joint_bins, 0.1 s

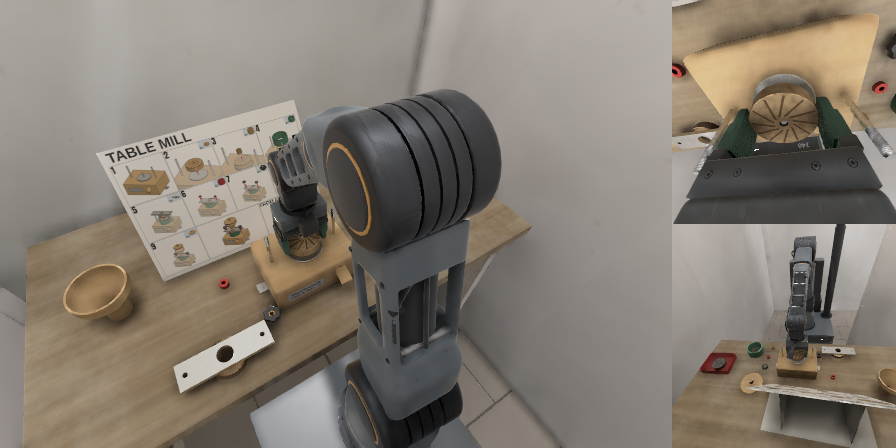R joints 5 8 125 0 47 -5, 411 -27 117, 1 0 -100, 0 -100 0, 74. Torso joints 488. Base. Camera 7 127 662, 56 -33 -76, -51 -86 0

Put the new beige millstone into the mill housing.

128 129 128 128 127 128 174 128 128 128 128
